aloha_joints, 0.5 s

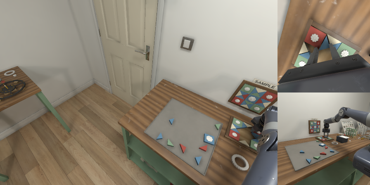R joints 7 85 18 -8 68 39, 771 -116 38, 15 -14 -98, -69 -72 0, 39. Torso joints 541. Base. Camera 5 206 771, 55 46 -70, 65 -76 0
[0.124, 1.477, 0.314, -0.134, 1.183, 0.677, 0.35, 0.541, 0.000, 0.000, 0.000]

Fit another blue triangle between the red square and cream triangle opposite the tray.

[0.131, 1.498, 0.283, -0.132, 1.193, 0.668, 0.49, 0.541, 0.000, 0.000, 0.000]
